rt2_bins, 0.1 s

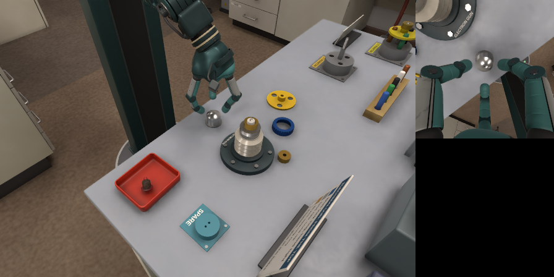R 424 -34 66, 0 0 -100, -92 -38 0, 49, tips 0 -33 152, 29 17 153, -28 16 152. Base. Camera 831 -360 516, -53 40 -74, 62 79 -2

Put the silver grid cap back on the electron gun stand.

0 128 128 121 128 128 128 171 128 128 128 128 128 128 128 128 128 128 128 128
